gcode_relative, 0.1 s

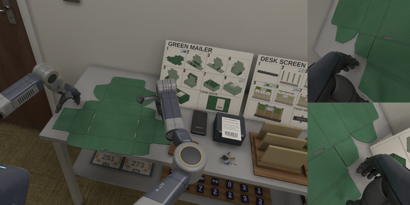R 697 -281 785, -14 -22 -96, 94 29 -21, 62, tips 15 8 125, 21 85 125, 4 86 125, -12 86 122, -27 85 110. L 690 150 788, -9 26 -96, -85 49 21, 93, tips 15 7 125, 21 -101 125, 4 -101 125, -12 -102 122, -28 -101 104. Base. Camera -58 -279 1568, 73 4 -68, 12 -99 6

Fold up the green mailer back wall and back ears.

T1 G91 G1 X-3.0 Y0.0 Z-3.7 A0.0 B0.0 C0.0 S62.4
T2 G91 G1 X-3.6 Y0.1 Z-4.0 A0.0 B0.0 C0.0 S93.0
